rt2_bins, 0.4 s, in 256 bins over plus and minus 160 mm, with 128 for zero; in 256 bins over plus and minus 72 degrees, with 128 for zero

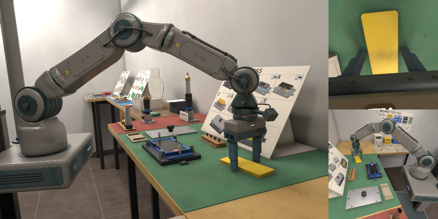R 675 -200 16, 0 0 -100, -89 -45 0, 74. Base. Camera 430 -882 283, 4 99 -16, 100 -5 -6

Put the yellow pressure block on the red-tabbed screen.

0 128 128 127 128 128 128 134 128 128 128
